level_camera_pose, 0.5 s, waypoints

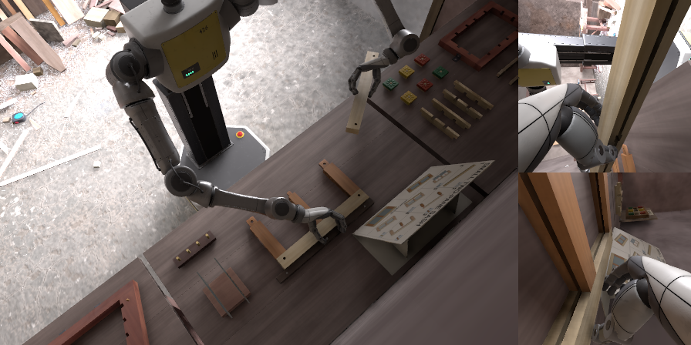R 147 1355 436, 48 64 -59, 83 -11 55, 59, tips 12 13 134, 24 89 135, 7 89 135, -11 89 131. L 300 1236 965, -24 64 -73, 95 0 -31, 41, tips 14 -23 134, 25 -79 136, 7 -80 135, -11 -73 131. Base. Camera 1388, -7 89 45, 100 8 0
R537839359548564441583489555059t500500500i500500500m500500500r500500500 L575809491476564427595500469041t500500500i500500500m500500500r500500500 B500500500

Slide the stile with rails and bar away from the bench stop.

R533839363548564441583489555060i501500501 L575809491476564427595500469026t503467490i499521494m500513496
